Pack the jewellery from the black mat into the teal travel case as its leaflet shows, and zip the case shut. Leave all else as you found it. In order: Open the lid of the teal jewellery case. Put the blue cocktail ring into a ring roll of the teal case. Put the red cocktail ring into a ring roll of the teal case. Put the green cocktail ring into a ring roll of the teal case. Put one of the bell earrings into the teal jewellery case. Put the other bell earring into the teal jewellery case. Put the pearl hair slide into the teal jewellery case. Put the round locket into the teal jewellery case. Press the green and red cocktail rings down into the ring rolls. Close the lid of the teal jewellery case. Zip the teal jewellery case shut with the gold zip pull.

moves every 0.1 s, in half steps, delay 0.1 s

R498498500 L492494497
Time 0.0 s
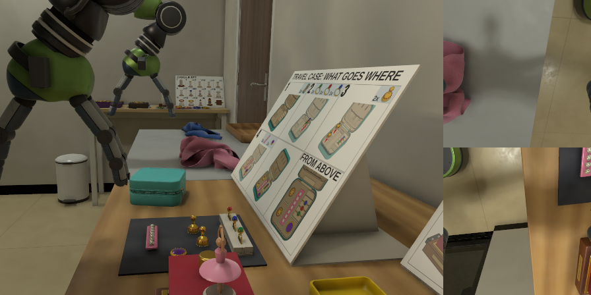C511 R452530346500600500599500514126t500425646i512574647m488574647e390443335 L452523462500600500401500486126t500575645i512426647m488426647e396421450

R514502501501500490500 L496496500500500498500
R540508505504500476500 L502498500500500494500
R544510504504496472500 L504500502501504492500
R524506498502490478500 L498500504503510490500
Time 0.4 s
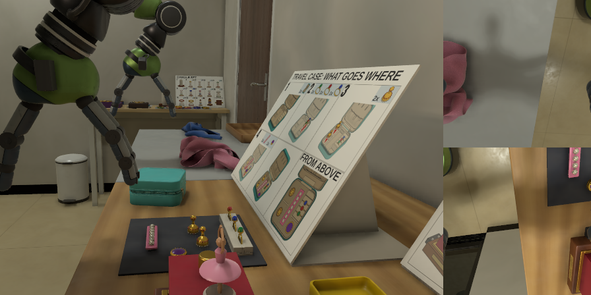C511 R457532346507600501599492514126t500425646i512574647m488574647e390443335 L452523462502600500401502486126t500575645i512426647m488426647e396421450

R497500490497480482500 L489500509505520488500
R473494482493470481500 L477502514507530485500
R458488473490460479500 L468500518507542483500
R446484468486452479500 L460500519508550481500
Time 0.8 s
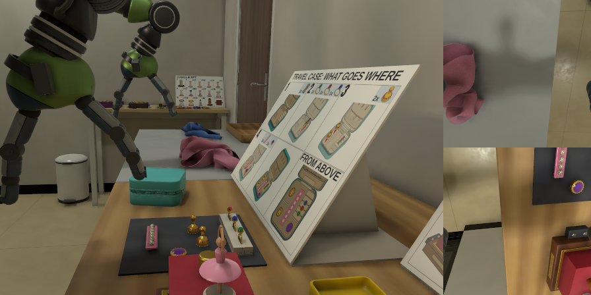C511 R456531344520598501593480530126t500425646i512574647m488574647e378450334 L451524465510599502401510503126t500575645i512426647m488426647e381438447

R437482465483448483500 L454498518509556485500
R427480466483444489500 L446496518509558489500
R418480467482444495500 L445496514511560491500
R414478471480442496500 L443494509509560493500
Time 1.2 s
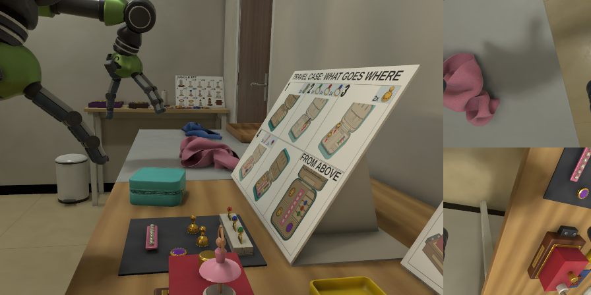C511 R444528338528596500577477560126t500425646i512574647m488574647e358458331 L443523468519598501409517537126t500575645i512426647m488426647e364449444

R416476475480442496500 L446494504509560493500
R421474480482442495500 L452492502509560491500
R427474486483442493500 L456494498509558489500
R433474491483442491500 L460492493509558487500
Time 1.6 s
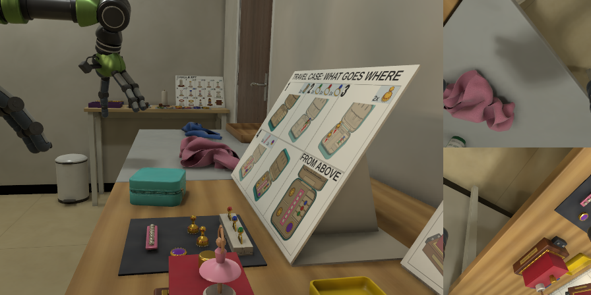C511 R432524335530595500554483582126t500425646i512574647m488574647e344460328 L435522469523597498426519564126t500575645i512426647m488426647e353455442

R436474497485442489500 L463492489509558487500
R438472501485442487500 L465490483507560485500
R437470505485442487500 L466490479507560485500
R437468511485442487500 L466488475507560485500
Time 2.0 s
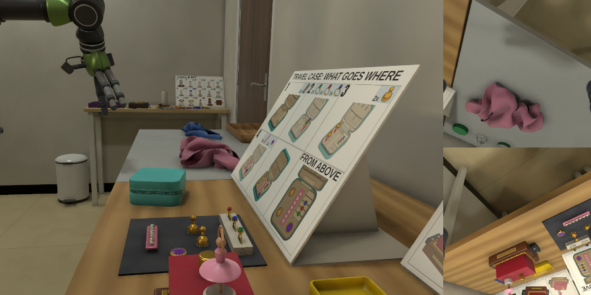C511 R420519335537593503517490598126t500425646i512574647m488574647e322459321 L429521466531595492459521589126t500575645i512426647m488426647e334459438

R437470513487444489500 L464486471507558485500
R441472515489448489500 L463486467507558485500
R451476516491458491500 L461486463507558485500
R463482513493468491500 L459486459507560485500
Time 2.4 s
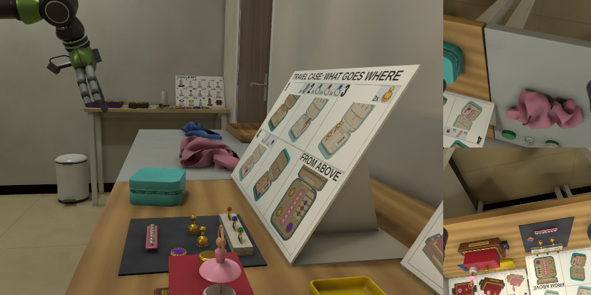C511 R411515337540591508488497599126t500425646i512574647m488574647e311456314 L423519461534593485489519598126t500575645i512426647m488426647e323460436

R477488508495480494500 L456484454507560485500
L454484452507560485500
L450484450507558485500
L446484447507558487500
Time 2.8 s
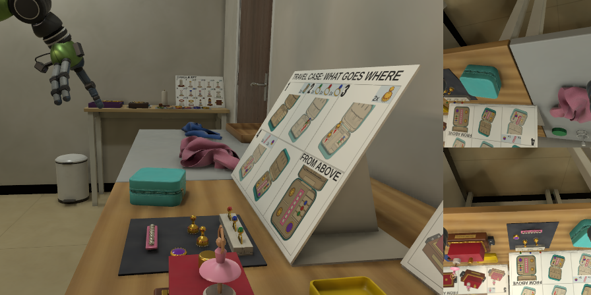C511 R408513339542590510477501597126t500425646i512574647m488574647e305453309 L415516452535590476531513594126t500575645i512426647m488426647e305459432

L442484443507560487500
L439482441507560485500
R498500500 L439484441505558484500
L438484443505552486500
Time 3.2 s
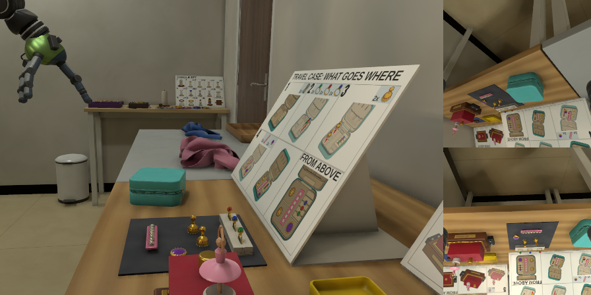C511 R408513339542590510477500597126t500425646i512574647m488574647e305453309 L405513442532589468562505578126t500575645i512426647m488426647e291455430

L450488452503544488500
L461490465503532492500
L476494478500520494500
L489496489500510498500
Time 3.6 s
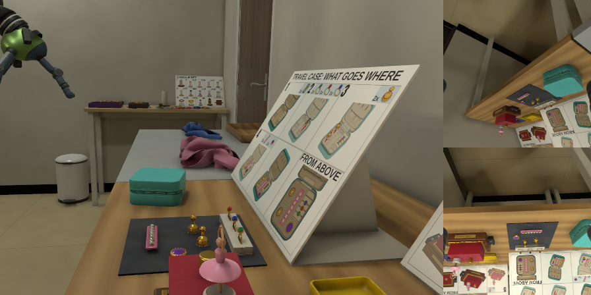C511 R407513339542590510477500597126t500425646i512574647m488574647e305453309 L397511435530588463578500563126t500575645i512426647m488426647e283452428

hold
hold
hold
B503502498
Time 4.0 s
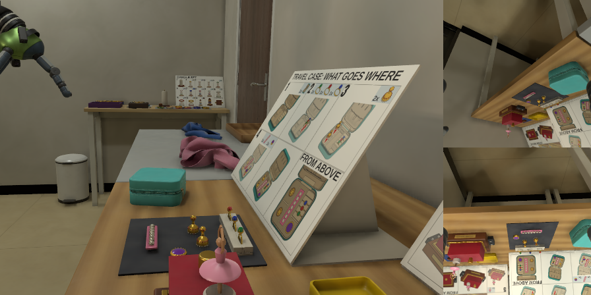C511 R407513339542590510477500597126t500425646i512574647m488574647e305453309 L397511435529588463579500561126t500575645i512426647m488426647e282452428

B511508493
B521517486
L506504506 B531524480
B540530475
